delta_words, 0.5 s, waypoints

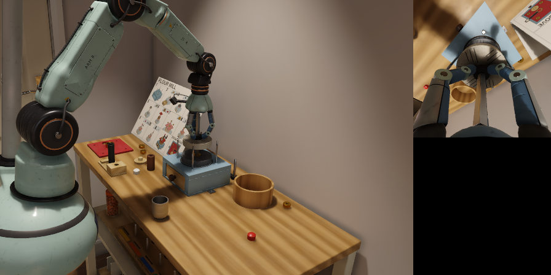R -8 459 1217, 0 100 -1, 61 1 79, 25, tips 0 -22 146, 17 10 146, -18 10 146. Base. Camera 641, 2 36 93, 100 -5 0

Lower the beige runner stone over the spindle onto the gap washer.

R up 1 open 11t500495500i506503500m494503500 B500500500
